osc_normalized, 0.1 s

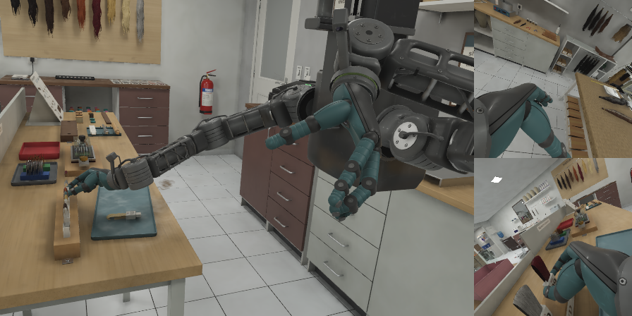R 743 -317 74, 88 1 -47, 4 -100 4, 13, tips 16 26 124, 16 63 125, 7 45 62, -10 43 56. L 453 456 380, 81 1 -59, 25 -91 33, 96, tips 15 12 123, 21 -106 124, 4 -106 125, -13 -107 122. Base. Camera 692 826 512, -36 -89 -28, -93 36 8

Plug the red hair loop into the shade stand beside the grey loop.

[-0.004, -0.001, -0.024, 0.000, 0.000, 0.000, 1.00, 0.000, 0.000, 0.000, 0.000, 0.000, 0.000, 0.000, 0.000, 0.000, 0.000, 0.000, 0.000, 0.000, 0.000, 0.000, 0.000, 0.000, 0.000, -1.00, 0.000, 0.000, 0.000, 0.000, 0.000, 0.000, 0.000, 0.000, 0.000, 0.000, 0.000, 0.000, 0.000, 0.000, 0.000]
